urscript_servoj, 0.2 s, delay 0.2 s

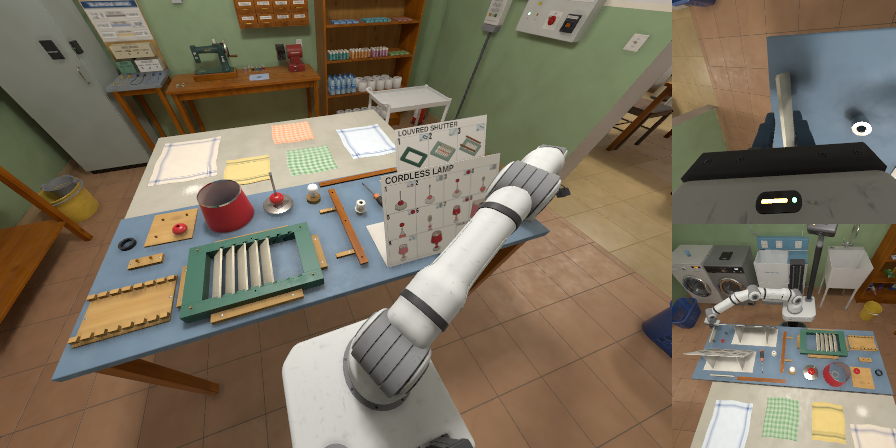R joints 66 60 48 -11 50 -64, 364 -756 77, 2 -41 -91, -7 91 -41, 26. Torso joints 487. Base. Camera -2 125 656, 63 -21 -75, -32 -95 0
servoj([1.1487, 1.0523, 0.8399, -0.1897, 0.8647, -1.1242])
rq_move(195)
set_torso([0.487])
set_base([0.000, 0.000, 0.0000])

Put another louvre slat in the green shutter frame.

servoj([1.1491, 1.1258, 0.7636, -0.1862, 0.8531, -1.1330])
